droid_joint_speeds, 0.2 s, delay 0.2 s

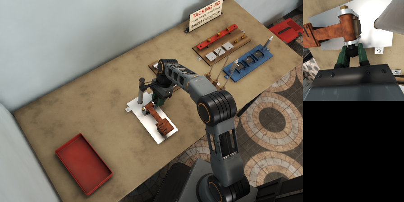R joints 37 37 88 17 73 -108, 455 -236 49, -6 41 -91, 88 -41 -24, 25. Torso joints 414. Base. Camera 295 304 1088, 16 -45 -88, -88 -47 8

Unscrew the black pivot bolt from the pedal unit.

[0.09, -0.27, 0.60, 1.11, -0.76, -1.35, 0.59, 0.000, 0.000, 0.000, 0.00]
